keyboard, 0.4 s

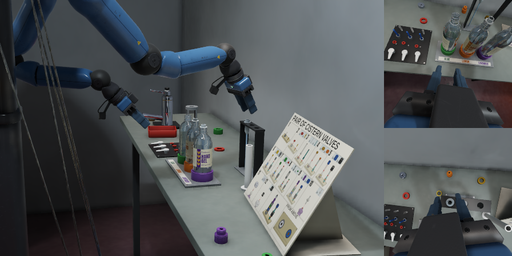R 208 331 1763, 43 87 25, 50 0 -87, 36. L -165 398 1794, 69 71 13, 19 0 -98, 32. Base. Camera 1383, 0 23 97, 100 -2 0

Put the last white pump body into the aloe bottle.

R> d1 f17
